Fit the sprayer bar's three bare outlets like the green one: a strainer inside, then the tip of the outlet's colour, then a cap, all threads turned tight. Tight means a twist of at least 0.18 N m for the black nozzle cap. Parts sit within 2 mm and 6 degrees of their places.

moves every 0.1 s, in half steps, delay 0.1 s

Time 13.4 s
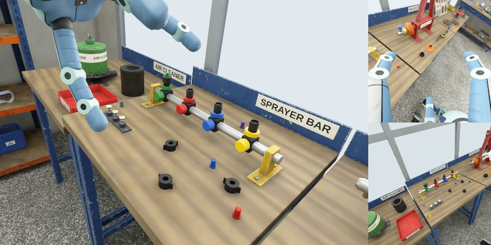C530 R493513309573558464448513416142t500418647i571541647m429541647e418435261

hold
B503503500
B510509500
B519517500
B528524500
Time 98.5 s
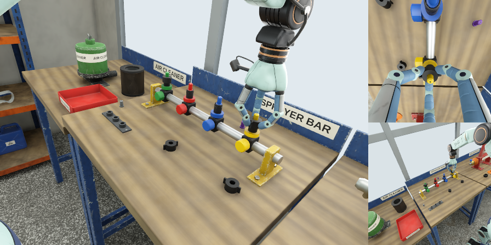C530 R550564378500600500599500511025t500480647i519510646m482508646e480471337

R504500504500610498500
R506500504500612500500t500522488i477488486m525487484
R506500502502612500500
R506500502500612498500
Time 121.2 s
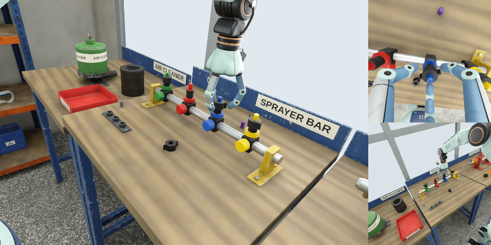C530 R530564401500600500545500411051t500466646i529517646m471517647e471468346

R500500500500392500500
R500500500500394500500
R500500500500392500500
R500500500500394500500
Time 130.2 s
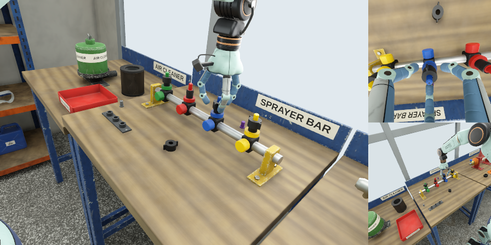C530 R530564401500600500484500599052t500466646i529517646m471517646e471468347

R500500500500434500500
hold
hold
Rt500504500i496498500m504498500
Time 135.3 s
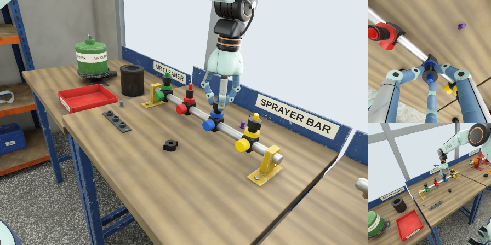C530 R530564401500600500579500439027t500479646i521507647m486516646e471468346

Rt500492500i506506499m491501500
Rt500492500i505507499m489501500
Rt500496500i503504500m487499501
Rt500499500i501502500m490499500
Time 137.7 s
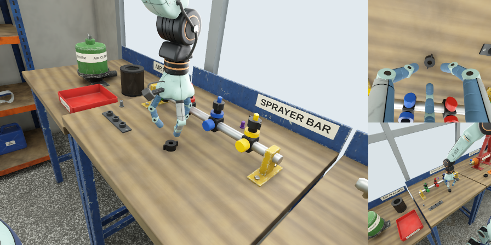C530 R499579388500600500461500592052t500466646i529517646m470517647e458455341

R500518500
R500510500
hold
hold
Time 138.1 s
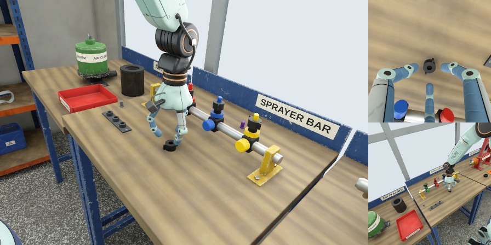C530 R499584388500600500453500588052t500466646i529517646m470517647e459458343

R500502500m502499499
R500520498500494500500t500502500i497498500m504498499
R498538494500490500500t500509498i489493497m512493496
R498538496500492500500t500503499i497498499m504498499
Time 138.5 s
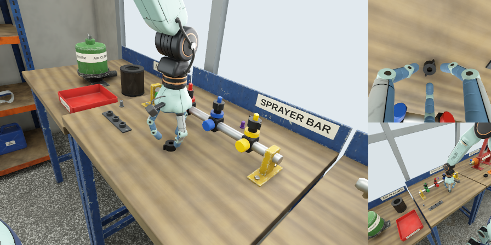C530 R499587387500600500451500587048t500467646i528516646m473516646e460458343

R500526498500496500500t500510497i488493496m512493496
Rt500497501i504502502m495503502
Ri505503502
R500500500t500500502i505503502m499500502
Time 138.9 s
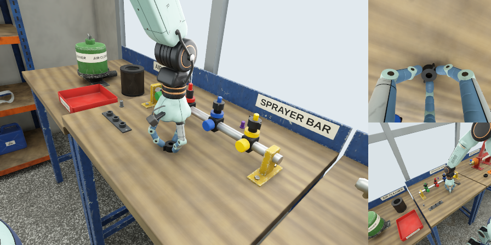C530 R499592387500600500448500586036t500472645i522513645m479513645e462461346

Rt500502501m502499501
Rt500504501i501500501
Rt500504500m504498500
Rt500505500m504498500
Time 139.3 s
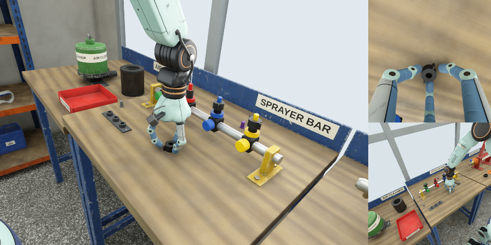C530 R499592387500600500448500586038t500474647i526515647m478513646e462461346

Rt500505500m504497500
Rt500505500m504497500
Rt500505500m504497500
Rt500505500m504498500
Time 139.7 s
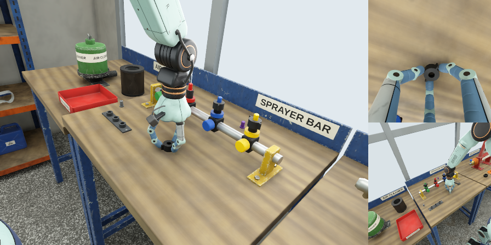C530 R499592387500600500448500586031t500480647i526515647m483510647e462461346

Rt500501499i497499499m501499499
Rt500507496i489494496m509494495
Rt500514493i480489491m517489489
Rt500515493i481489491m519489489
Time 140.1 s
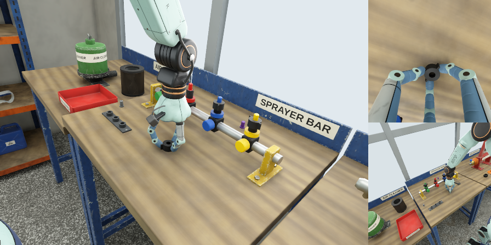C530 R499592387500600500448500586026t500482646i524514646m485509646e462461346

Rm518490490
hold
hold
R500474502500484500500
R502446506500466500500
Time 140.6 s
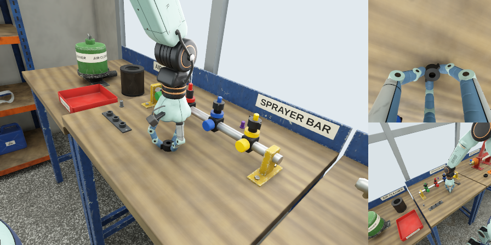C530 R499591387500600500447500585025t500483646i524514646m485508646e462461346

R505424518500442500500
R510414531500420500500
R516410547500410500500t500515493i481488491m518489489
R520416559500408500500t500517491i479487489m521488487
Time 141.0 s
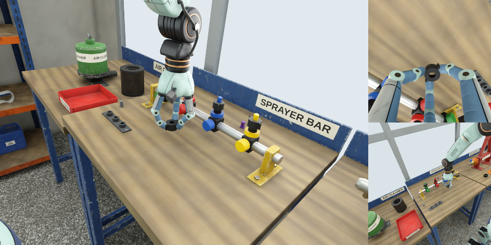C530 R500574392500600500413500550025t500483646i524514646m485508646e457456341

R523426568500408500500t500519490i476485487m523486484
R526432578500406500500t500519489i475485486m524486483
R526442582500408500500
R529450586500410500500m524486484
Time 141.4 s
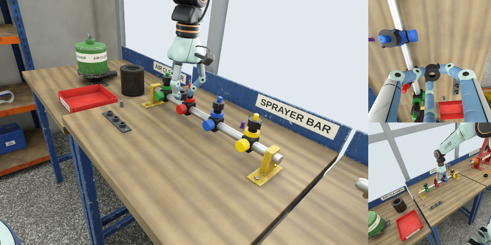C530 R506558407500600500401500483024t500483645i524513646m486508645e457457344

R526474582500422500500
R523498568502438500500
R513514539502464500500
R503520514
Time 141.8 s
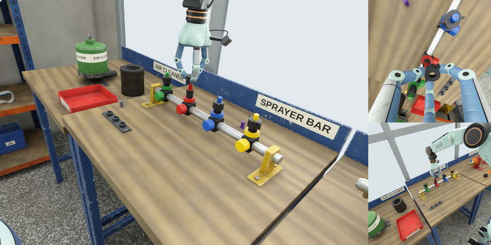C530 R511553423500600500424499436024t500483645i524513646m486508645e461467354

R500516502t500516492i478486489m521487487
R500510500t500513494i483489492m516490490
hold
hold
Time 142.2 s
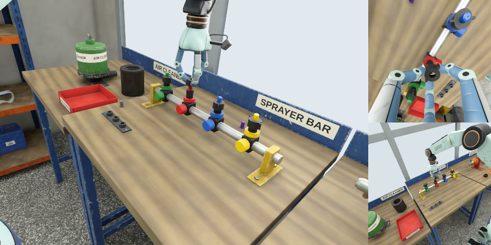C530 R511556424500600500425500434025t500483646i524513646m486508645e462470356

hold
hold
R498504502
R498506506
R497506510
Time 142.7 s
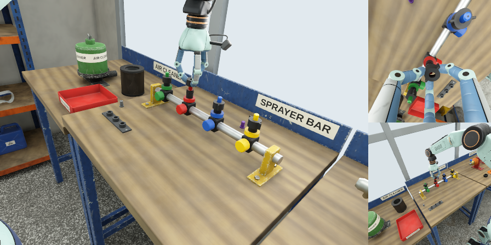C530 R511557424500600500425500434025t500483646i524513646m486508645e462470356

R499508508
R500510502
R500510500
R500512500
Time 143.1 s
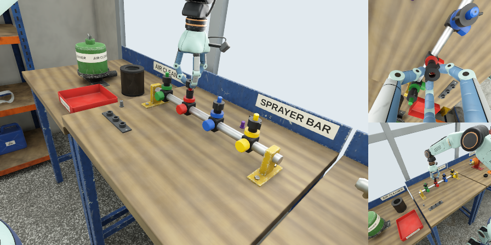C530 R510558425500600500425500434025t500483646i524513646m486508645e462471357

R500512500
R500512500
R500512500
R500512500
